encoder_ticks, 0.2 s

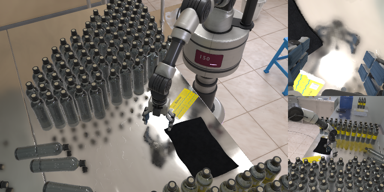R joints 12 65 66 0 49 -14, 623 -130 947, 0 0 -100, 3 -100 0, 100. Torso joints 193. Camera 1381 93 2032, -62 -24 -75, -34 94 -1
2188,2789,2801,2046,2601,1888,100,193

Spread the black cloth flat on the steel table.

2166,2705,2874,2047,2612,1908,106,193
